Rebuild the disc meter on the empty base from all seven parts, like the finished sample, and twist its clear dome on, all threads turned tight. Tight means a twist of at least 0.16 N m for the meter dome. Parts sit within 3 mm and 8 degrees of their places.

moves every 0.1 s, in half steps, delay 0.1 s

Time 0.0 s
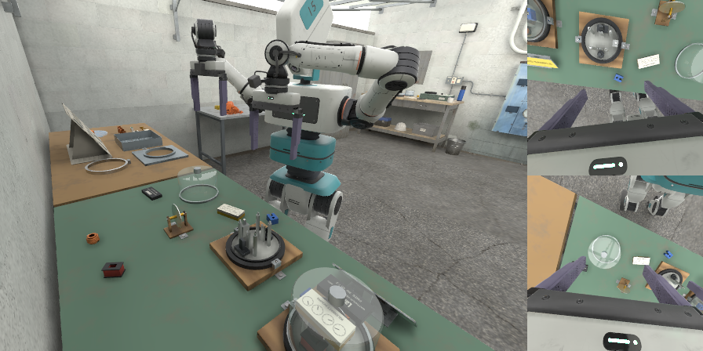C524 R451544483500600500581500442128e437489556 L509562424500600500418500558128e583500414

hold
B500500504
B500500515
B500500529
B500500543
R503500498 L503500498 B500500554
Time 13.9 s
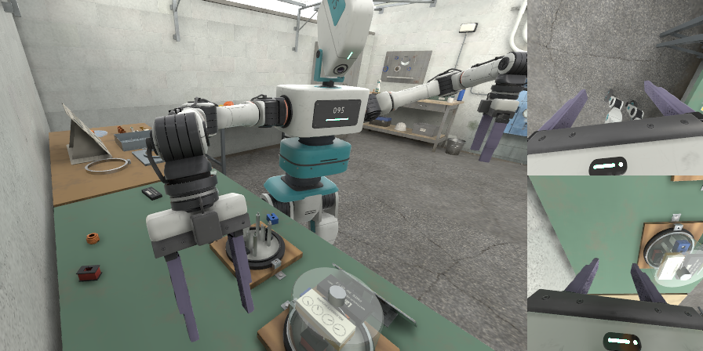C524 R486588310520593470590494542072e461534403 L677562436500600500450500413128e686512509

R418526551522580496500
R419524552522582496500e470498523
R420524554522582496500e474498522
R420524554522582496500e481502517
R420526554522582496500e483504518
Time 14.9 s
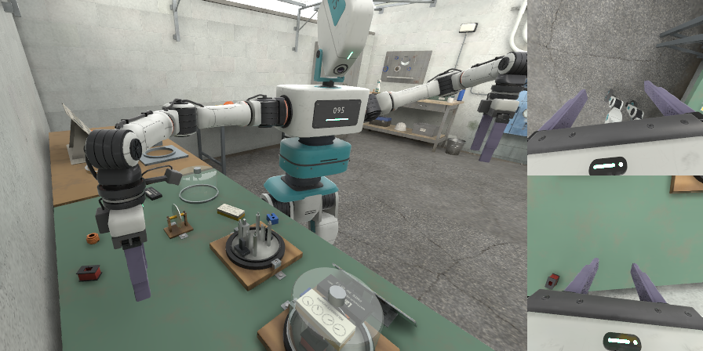C524 R441602339503600495539494408072e445536417 L677562436500600500450500413128e686512509

R427522546497580482500
R426524544494580482500
R427524543493580480500
R426522542490580480500
R425520540489582483500e469510574 Le500500500
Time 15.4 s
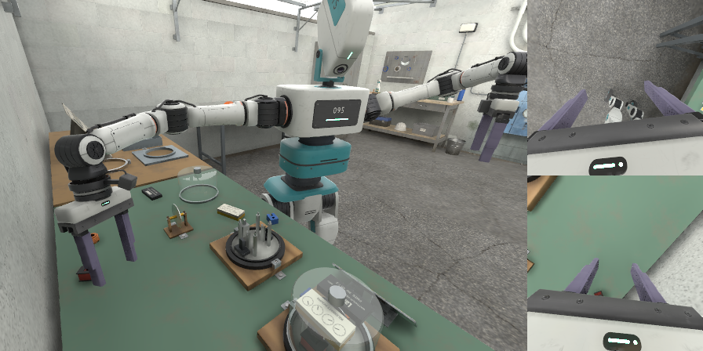C524 R421608352513598484461490408072e433539433 L677562436500600500450500413128e686512509

R423522541491582482500
R425522540490580480500
R422522543489578483500
R428520540491574485500
R443516531492558486500
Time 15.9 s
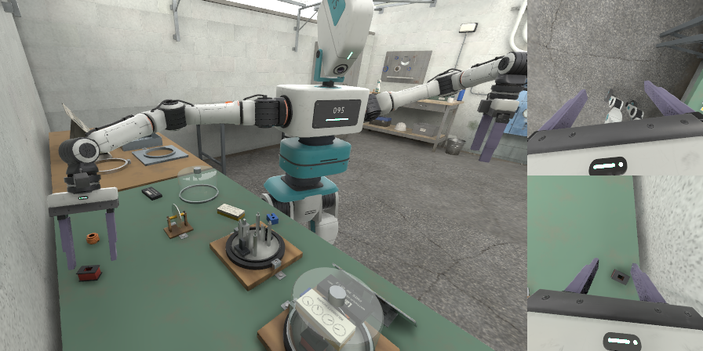C524 R399614364509593464407495463072e427541453 L677562436500600500450500413128e686512509

R461510522495540491500
R480504510499520496500
hold
hold
hold
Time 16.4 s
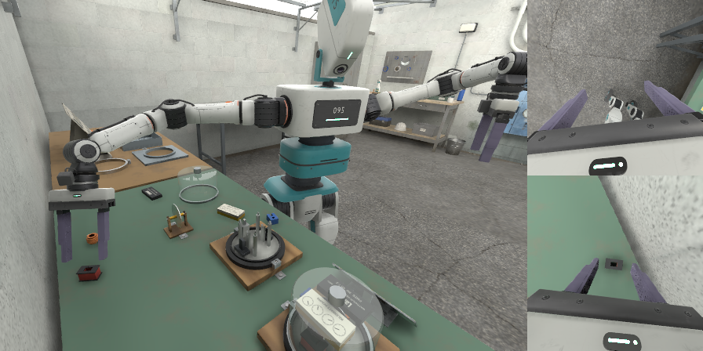C524 R392616368505591460401501488072e426542459 L677562436500600500450500413128e686512509

R502514499
R505528496
R505536496
R502538499
R500534500
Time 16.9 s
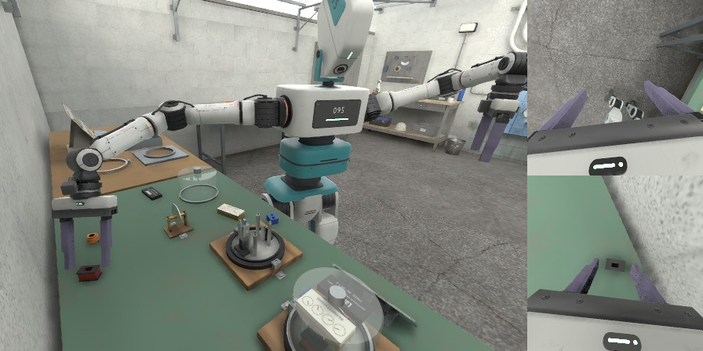C524 R393622367505592460401500487072e426542457 L677562436500600500450500413128e686512509

R500528500498500501460
R498516501498500501460
R500504500500500500460
R500500500
hold
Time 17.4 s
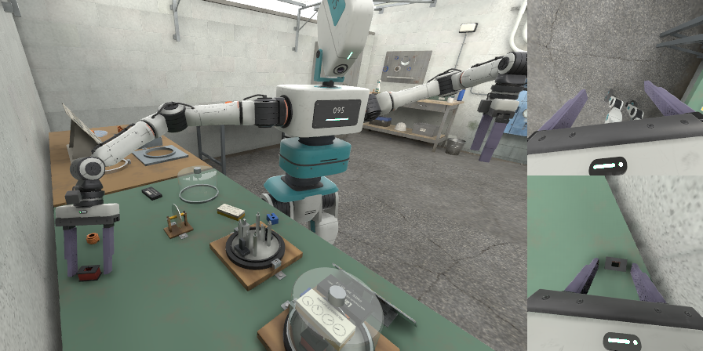C524 R393627367505591460401500487072e426543456 L677562436500600500450500413128e686512509

R500500500500500500460
R500500500500500500490
R500500500500500500490
R500498500500500500490
R500482500
R506462501500496500500
R526444505500484500500e497498525
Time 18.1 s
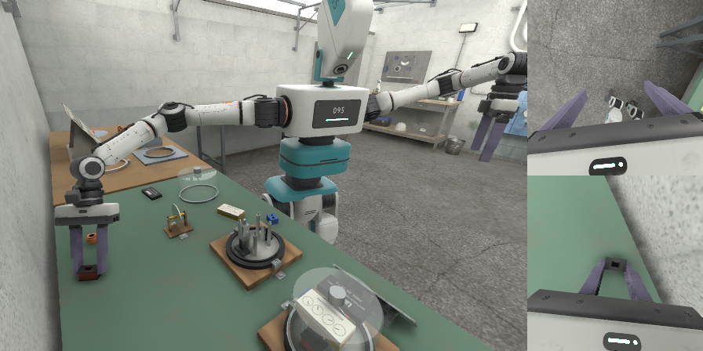C524 R393626367505591460401500487043e426543456 L677562436500600500450500413128e686512509

R550432507500470500500
R580438512500452500500
R603454516500436497500
R615460518500430497500
R616462519500428497500
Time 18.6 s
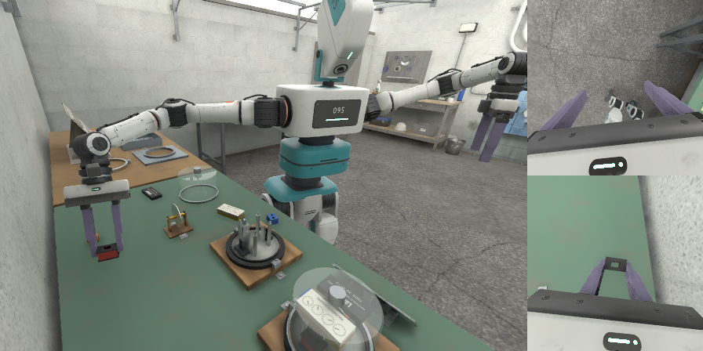C524 R410611370518591464412499453043e425542463 L677562436500600500450500413128e686512509

R614464521500428500500e501504494
R617464521500428500500
R615462522502428499500
R613462522500428497500
R613464522500428497500
